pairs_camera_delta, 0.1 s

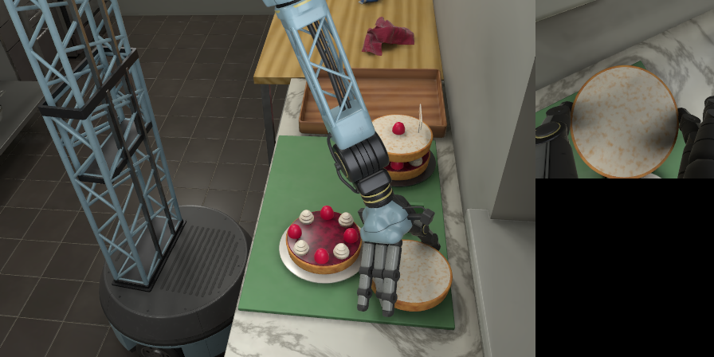R 291 191 1103, 42 85 32, -65 53 -54, 152, tips 0 -94 173, 30 125 157, 0 95 174, -30 126 156. Camera 955, -8 -74 -67

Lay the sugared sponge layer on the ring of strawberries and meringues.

position x=+0 y=+0 z=+0 grip=-2 thumb thumb_x=+0 thumb_y=+8 thumb_z=+4 index index_x=+0 index_y=-3 index_z=+3 middle middle_x=+0 middle_y=-15 middle_z=+7 ring ring_x=+0 ring_y=-3 ring_z=+2
